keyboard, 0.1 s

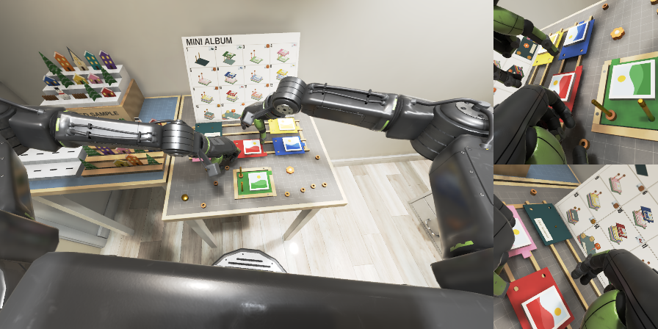R 24 453 427, 1 100 -1, -59 1 80, 74, tips 15 2 125, 24 91 126, 7 91 125, -10 41 66, -21 39 59. L -66 501 326, 0 100 0, -74 0 -67, 13, tips 18 -27 106, 17 -67 108, 6 -44 74, -10 -40 66, -22 -39 59. Base. Head 5 57. Camera 548, 0 84 55, 100 0 0

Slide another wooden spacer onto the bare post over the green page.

R> x1 L> a1 f5 w4 e2 x1
